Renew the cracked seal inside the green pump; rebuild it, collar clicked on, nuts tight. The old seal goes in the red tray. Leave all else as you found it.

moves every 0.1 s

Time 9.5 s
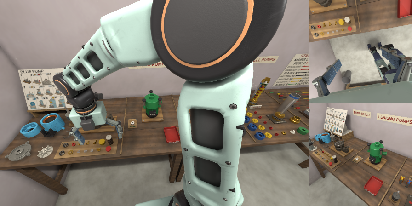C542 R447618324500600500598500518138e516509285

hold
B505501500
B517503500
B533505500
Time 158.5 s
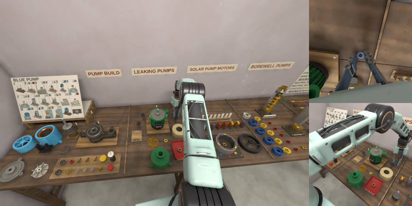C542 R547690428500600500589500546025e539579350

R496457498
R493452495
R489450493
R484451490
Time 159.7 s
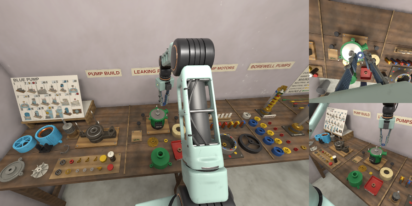C542 R516642409500600501589499546025e524534329

R474507482
R486512491
R494510496
hold
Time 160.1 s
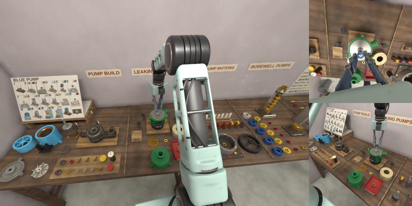C542 R508645403500600500589500546025e521533327

hold
hold
hold
hold
R500500501
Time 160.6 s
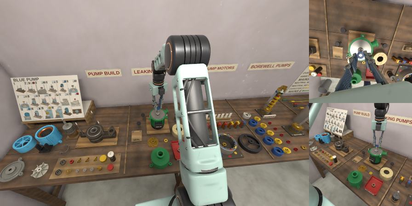C542 R508645403500600500589500546025e521533327

hold
hold
hold
R500501500
R500503500
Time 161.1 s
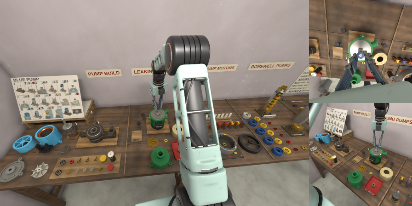C542 R508645403500600500589500546025e521533327

R500505500
R500505500
R500505500
R500505500
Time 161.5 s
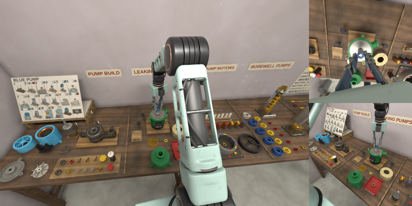C542 R508648403500600500589500546025e521534328

R500506500
R500505500
R500505500
R500505500
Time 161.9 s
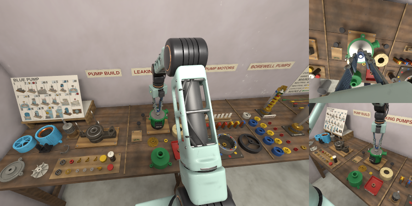C542 R508650403500600500589500546025e521535329

R500505500
R500505500
R500505500
R500505500
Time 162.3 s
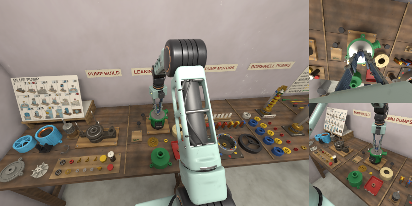C542 R508652403500600500589500546025e520536330

R500504500
hold
hold
R500501500500500500516
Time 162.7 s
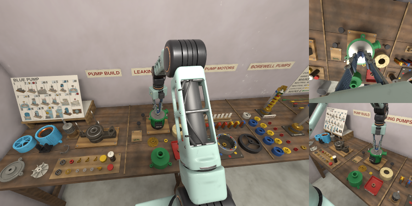C542 R508653403500600500589500546025e520536330

hold
hold
hold
hold
hold
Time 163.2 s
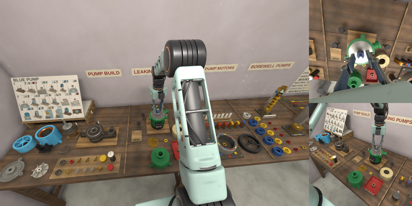C542 R508653403500600500589500546041e520536330

R500487500
R500475499
R498473494500504500500
R496482486499507500540
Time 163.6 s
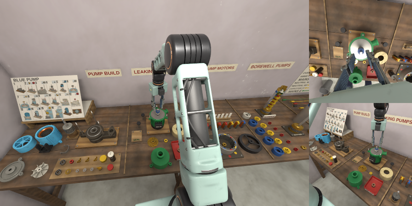C542 R508645402500600500590500544041e520532326

R492493474500509500540
R490503463500509500540
R489515457500508500536
R490526458499508500500
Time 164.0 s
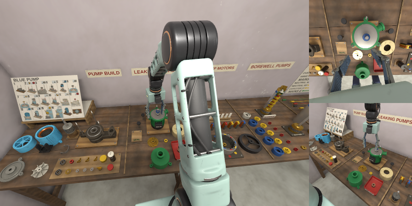C542 R504646388500600501595500532080e518524318

R492535462499509500500
R493540468500509500500
R495544474500509500500
R497546480499508500500
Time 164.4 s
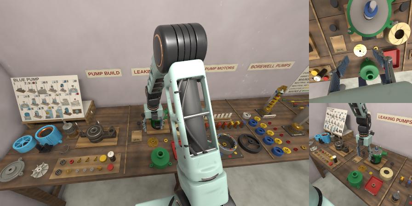C542 R500666372500600500598500517089e514526318

R498548485499508500500
R498547490500507500500
R499540495500504500500
R500530498
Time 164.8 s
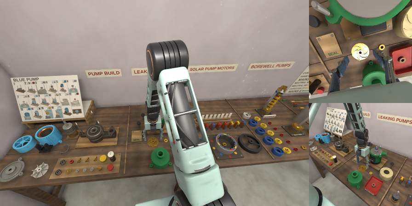C542 R500685368500600499600500509089e509536328

R500515500
R500505500501500500500
hold
hold
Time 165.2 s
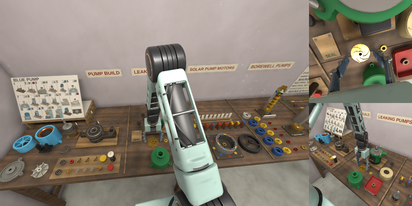C542 R500688368500600500600500509089e509539330

R500505500
R499510499
R499511499
R499509500
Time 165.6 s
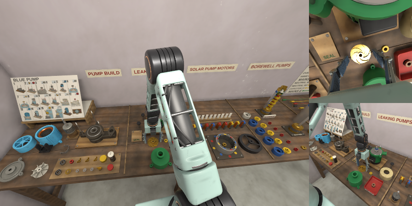C542 R499691368500600500600500509089e508541331

R500505500
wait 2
R500500500500500500474
R500500500
hold
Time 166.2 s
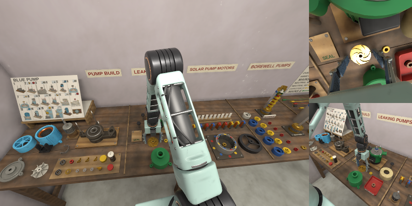C542 R499692368500600500600500509089e508542332

hold
hold
hold
hold
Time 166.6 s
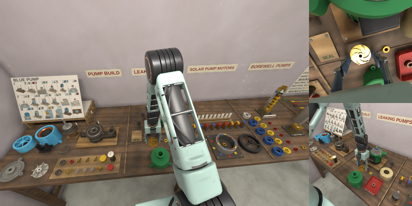C542 R499692368500600500600500509073e508542332

hold
hold
hold
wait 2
R500487500
